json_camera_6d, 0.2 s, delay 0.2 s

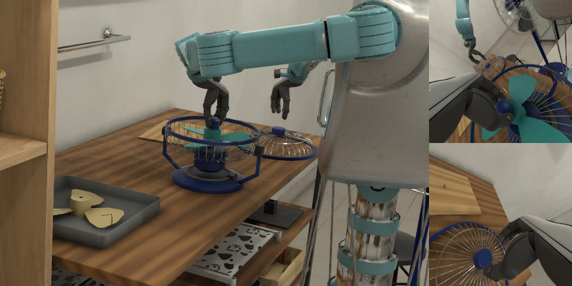R 207 -98 2265, -8 96 28, -29 -30 91, 60, tips 15 9 124, 21 84 125, 4 84 125. L -3 -58 1883, -10 96 28, -57 17 -80, 25, tips 16 -26 124, 22 -68 125, 4 -66 125. Base. Camera 642, 9 -96 -28
{"right": {"position": [0.207, -0.098, 2.265], "rotation": [-0.954, 0.005, -0.301, -0.288, -0.296, 0.911], "gripper": 0.060, "thumb": [0.015, 0.009, 0.124], "index": [0.021, 0.084, 0.125], "middle": [0.004, 0.084, 0.125]}, "left": {"position": [-0.003, -0.058, 1.883], "rotation": [0.814, 0.237, -0.531, -0.573, 0.173, -0.801], "gripper": 0.025, "thumb": [0.016, -0.026, 0.124], "index": [0.022, -0.068, 0.125], "middle": [0.004, -0.066, 0.125]}, "base": [0.000, 0.000, 0.000]}

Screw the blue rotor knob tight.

{"right": {"position": [0.207, -0.098, 2.265], "rotation": [-0.954, 0.004, -0.300, -0.288, -0.296, 0.911], "gripper": 0.060, "thumb": [0.015, 0.009, 0.124], "index": [0.021, 0.084, 0.125], "middle": [0.004, 0.084, 0.125]}, "left": {"position": [-0.004, -0.057, 1.882], "rotation": [0.196, 0.288, -0.937, -0.976, -0.034, -0.215], "gripper": 0.011, "thumb": [0.015, -0.042, 0.120], "index": [0.021, -0.056, 0.122], "middle": [0.005, -0.059, 0.123]}, "base": [0.000, 0.000, 0.000]}
